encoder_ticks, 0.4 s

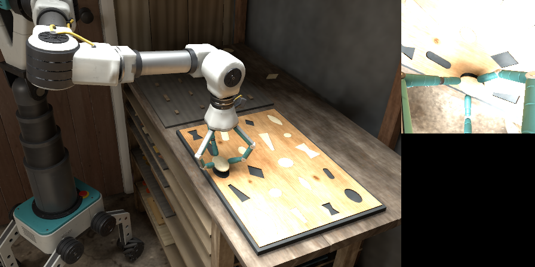R joints 92 134 -100 112 89 -79 103, 84 -719 21, 2 4 -100, -58 -82 -4, 42, tips 0 -24 167, 26 14 168, -25 14 168. Torso joints 339. Base. Camera -651 -1197 716, 67 49 -56, 59 -81 0
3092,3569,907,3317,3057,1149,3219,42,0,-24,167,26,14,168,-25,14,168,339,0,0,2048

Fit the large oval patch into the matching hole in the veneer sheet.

3092,3566,891,3316,3044,1159,3224,27,0,-21,166,19,11,165,-19,12,166,339,0,0,2048
